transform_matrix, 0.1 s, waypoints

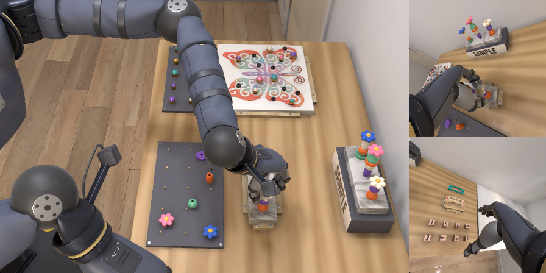R 587 -186 243, 0 0 -100, 100 0 0, 96, tips 15 -12 123, 21 106 124, 4 106 125, -13 107 122, -28 104 102. L 649 182 69, 1 -1 -100, -49 -87 0, 34, tips 15 -22 124, 24 -71 125, 6 -71 126, -10 -40 66, -21 -39 59. Camera 782 -426 890, -28 62 -73, 91 41 0
right matrix: 0.000 1.000 -0.001 0.587 1.000 0.000 -0.001 -0.186 -0.001 -0.001 -1.000 0.243; gripper: 0.096; thumb: 0.015 -0.012 0.123; index: 0.021 0.106 0.124; middle: 0.004 0.106 0.125; ring: -0.013 0.107 0.122; little: -0.028 0.104 0.102
left matrix: 0.869 -0.495 0.010 0.649 -0.495 -0.869 -0.005 0.182 0.011 0.000 -1.000 0.069; gripper: 0.034; thumb: 0.015 -0.022 0.124; index: 0.024 -0.071 0.125; middle: 0.006 -0.071 0.126; ring: -0.010 -0.040 0.066; little: -0.021 -0.039 0.059

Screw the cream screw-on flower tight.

right matrix: 0.000 1.000 0.000 0.588 1.000 0.000 0.000 -0.185 0.000 0.000 -1.000 0.243
left matrix: 0.963 -0.268 -0.001 0.648 -0.268 -0.963 0.001 0.182 -0.001 0.000 -1.000 0.068; gripper: 0.026; thumb: 0.015 -0.026 0.124; index: 0.024 -0.066 0.125; middle: 0.006 -0.065 0.125; ring: -0.010 -0.040 0.065; little: -0.021 -0.039 0.060
